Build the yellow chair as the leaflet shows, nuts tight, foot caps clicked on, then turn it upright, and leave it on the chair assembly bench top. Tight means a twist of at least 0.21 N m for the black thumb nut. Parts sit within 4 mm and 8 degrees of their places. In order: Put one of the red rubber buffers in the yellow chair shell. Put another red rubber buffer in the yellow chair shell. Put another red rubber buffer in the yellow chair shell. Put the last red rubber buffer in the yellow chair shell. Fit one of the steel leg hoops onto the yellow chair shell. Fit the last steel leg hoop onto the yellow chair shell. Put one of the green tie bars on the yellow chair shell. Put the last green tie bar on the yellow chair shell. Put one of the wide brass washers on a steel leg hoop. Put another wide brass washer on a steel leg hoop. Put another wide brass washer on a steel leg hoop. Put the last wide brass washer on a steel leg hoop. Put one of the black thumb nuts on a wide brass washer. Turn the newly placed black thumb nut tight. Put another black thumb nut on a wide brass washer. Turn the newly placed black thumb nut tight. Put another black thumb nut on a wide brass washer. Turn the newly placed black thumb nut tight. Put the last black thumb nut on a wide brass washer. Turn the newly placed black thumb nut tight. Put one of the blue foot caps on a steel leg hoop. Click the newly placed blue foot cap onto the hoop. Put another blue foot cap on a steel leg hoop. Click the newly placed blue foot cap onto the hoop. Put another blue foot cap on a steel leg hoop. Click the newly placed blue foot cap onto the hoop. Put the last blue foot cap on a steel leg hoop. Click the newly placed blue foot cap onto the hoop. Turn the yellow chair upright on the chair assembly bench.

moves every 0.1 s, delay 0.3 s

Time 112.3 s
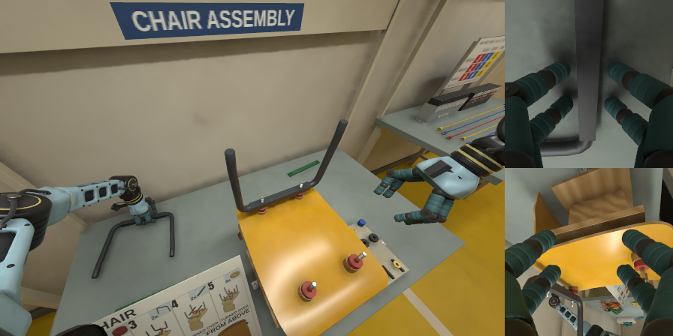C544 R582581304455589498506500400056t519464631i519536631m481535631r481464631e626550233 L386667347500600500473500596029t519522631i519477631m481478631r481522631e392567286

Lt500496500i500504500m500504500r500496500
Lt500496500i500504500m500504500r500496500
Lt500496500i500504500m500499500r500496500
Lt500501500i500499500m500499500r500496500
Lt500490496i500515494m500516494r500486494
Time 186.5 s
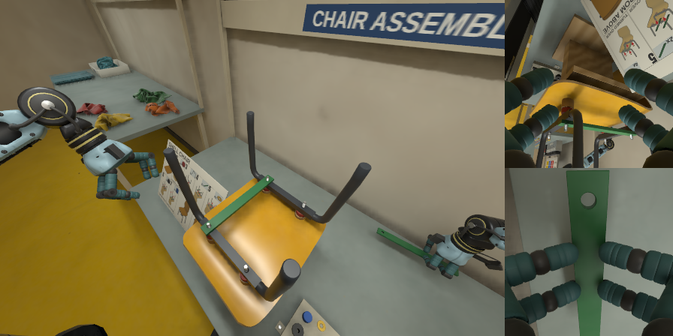C544 R651656297500600500436500423013t519485606i519515608m481515607r481485607e625559239 L430582319544589489525500597053t519535617i519465618m481465618r481535618e374550258

R445458503499501508500
R442455503498500507500
R440454503498500506500
R440454503
R439454503498499501500
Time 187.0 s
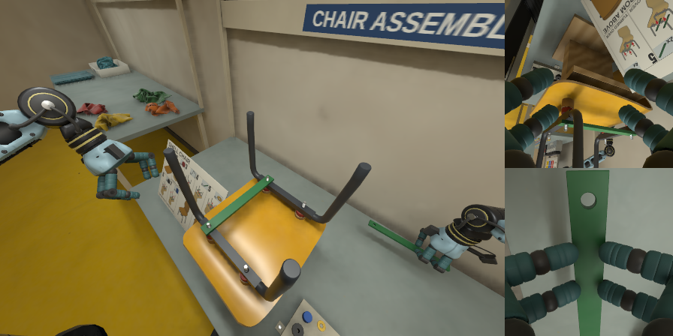C544 R638646298492600499436495424013t519485606i519515608m481515607r481485607e626556232 L430582319544589488525500597053t519535617i519465618m481465618r481535618e374550258

R439454504499499499500
R439454503499499497500
R440455503501499495500
R441456503502499494500
R447461502502499493500
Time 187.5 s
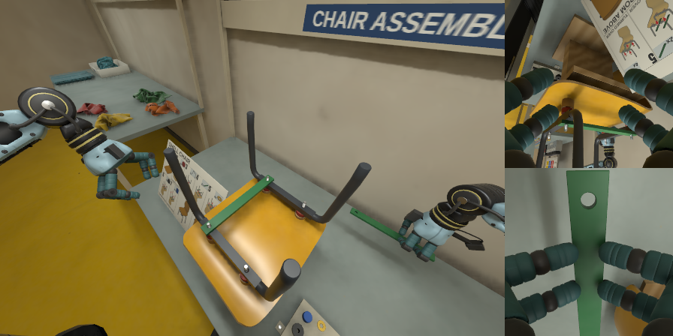C544 R612626300490599498436492423013t519485606i519515608m481515607r481485607e626554227 L430582319544589488525500597053t519535617i519465618m481465618r481535618e374550258

R456468501502500494500
R469478500501500496500
R482487500
Rt500510493i500483487m500483484r500517486
hold
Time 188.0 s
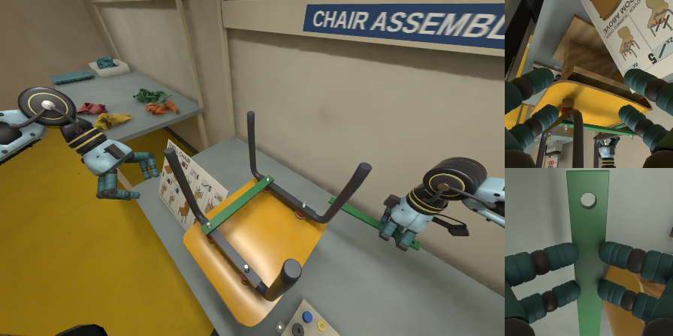C544 R592611302499600500436499423013t519485606i519515608m481515607r481485607e626552232 L430582319544589488525500597053t519535617i519465618m481465618r481535618e374550258

hold
hold
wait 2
R499499500e500496502 Le500501501
hold
hold
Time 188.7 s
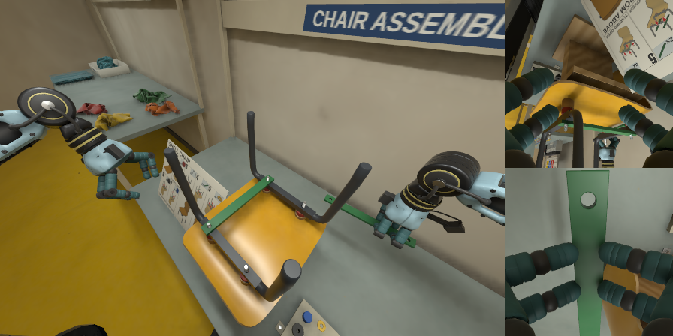C544 R588609302500600500436500423013t519485606i519515608m481515607r481485607e626552235 L430582319544589489525500597053t519535617i519465618m481465618r481535618e374550258

hold
hold
hold
hold
R500495499e500496501 L500496499e500496501
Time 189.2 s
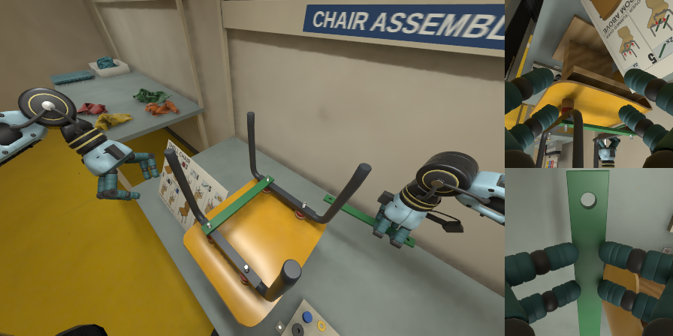C544 R588609302500600500436500423013t519485606i519515608m481515607r481485607e626551235 L430582319544589489525500597053t519535617i519465618m481465618r481535618e374551258

R500488499e500489501 L500489499e500489501
R500479499e500480501 L500479499e500480501
R500471499m500483483e500473501 L500471499e500474501
R500464498e500470501 L500464498e501470502
R500465499e500469501 L500465498e501470502
R500467499e500470501 L500467499e501470502
R500469499e500470501 L500469499e500471501
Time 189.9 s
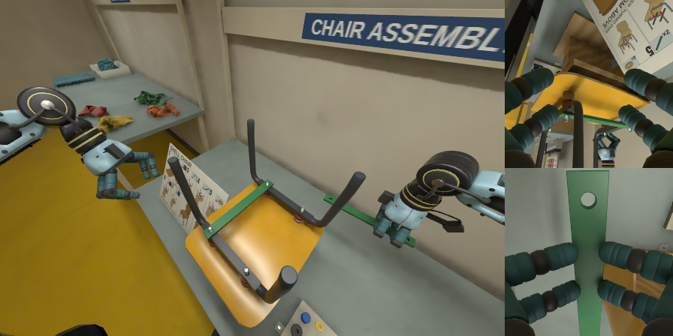C544 R588609302500600500436500423013t519485606i519515608m481515607r481485607e626551235 L430582319544589489525500597053t519535617i519465618m481465618r481535618e374551258

R500470499e500470501 L500470499e500471501
R500470499e500470501 L500470499e500471501
R500471499e500470501 L500472498e500470500
R500475499e500471501 L500476499e500470499
R500483499e500478501 L500484499e500478499
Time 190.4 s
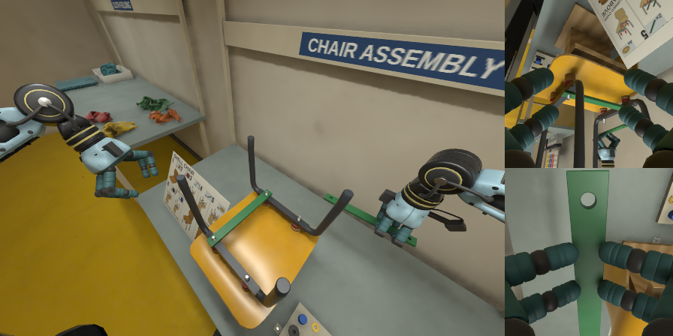C544 R588607302500600500436500423013t519485607i519515608m481515607r481485607e626552235 L430580319544589489525500597053t519535617i519465618m481465618r481535618e374552258

L500491499
hold
hold
hold
B500501499
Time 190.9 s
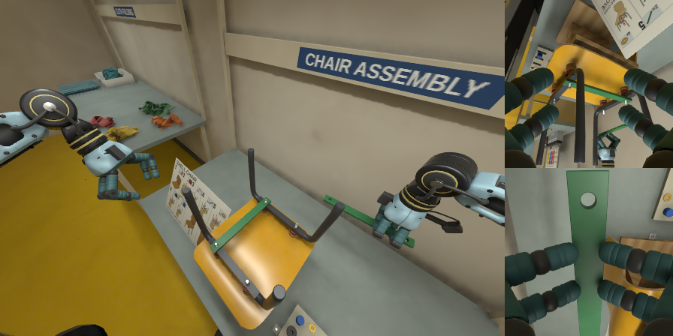C544 R588609302500600500436500423013t519485607i519515608m481515607r481485607e626551236 L430583319544589488525500597053t519535617i519465618m481465618r481535618e374551258

B498506493
B496515481
R498498498 B493526467
Ri500484488m500483482 B491537454
B489546443
B488553434
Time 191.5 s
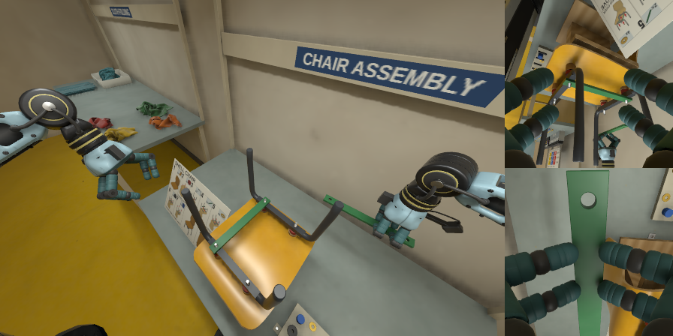C544 R588610302499600500436499423013t519485607i519515608m481515607r481485607e624551234 L430582319544589488525500597053t519535617i519465618m481465618r481535618e372551259

B487559427
B486563423
B486564420
B486564420
B487562422
